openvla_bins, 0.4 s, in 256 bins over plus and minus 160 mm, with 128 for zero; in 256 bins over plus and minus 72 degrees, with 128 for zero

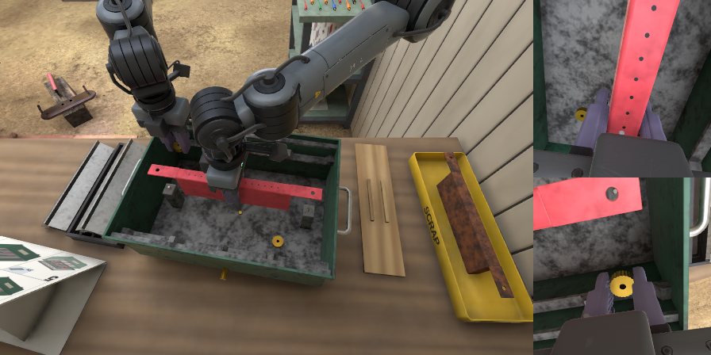R -195 -73 595, 1 52 86, -98 -15 10, 24. L -65 26 553, 1 51 86, 18 -85 50, 28. Base. Camera 640, -1 -51 -86

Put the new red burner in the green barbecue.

128 128 128 128 128 128 0 129 150 165 128 128 128 0 128 128 128
